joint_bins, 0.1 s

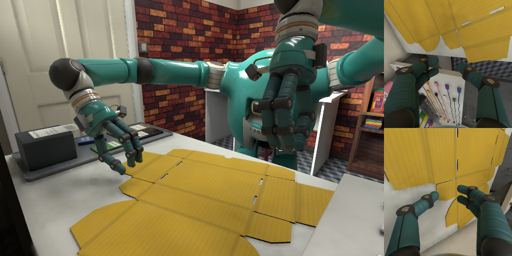R joints 115 69 -79 52 135 -81 -79, 671 -269 45, 5 61 -79, 7 79 61, 35, tips 0 -26 146, 12 25 146, -12 25 146. L joints 137 42 -78 69 84 -89 27, 680 47 142, 39 4 -92, -81 50 -32, 35, tips 0 26 145, 12 -26 146, -12 -26 146. Torso joints 298. Base. Camera 1006 20 252, -89 -35 -30, -37 93 -2

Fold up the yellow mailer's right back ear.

128 128 128 128 128 128 128 71 128 128 128 128 128 128 128 128 128 120 128 127 125 123 135 125 70 128 128 128 128 128 128 128 128 128 128 128 128 128
